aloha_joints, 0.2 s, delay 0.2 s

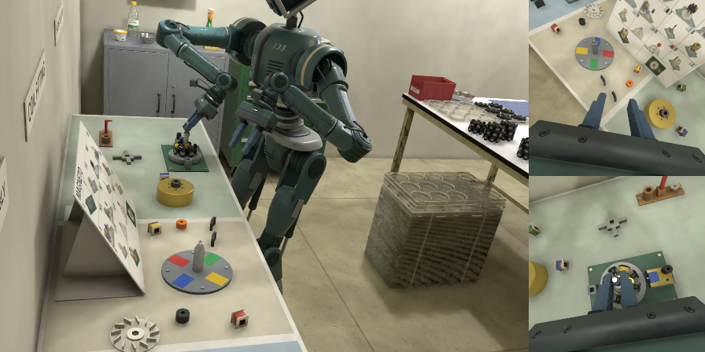R joints 94 13 -112 124 -124 96 136, 387 -57 979, 55 -22 -80, -37 -93 0, 12. L joints 28 58 -10 123 -134 96 44, 480 370 1093, 61 15 -78, 24 -97 1, 36. Torso joints 461. Base. Camera 1313 1437 1649, -60 -68 -42, -78 61 14
[0.496, 1.019, -0.178, 2.155, -2.340, 1.678, 0.768, 0.33, 1.640, 0.226, -1.953, 2.157, -2.173, 1.684, 2.379, 0.11, 0.461, 0.000, 0.000, 0.000]

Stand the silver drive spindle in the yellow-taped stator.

[0.496, 1.019, -0.178, 2.155, -2.340, 1.678, 0.768, 0.33, 1.623, 0.220, -1.968, 2.146, -2.193, 1.677, 2.385, 0.00, 0.461, 0.000, 0.000, 0.000]
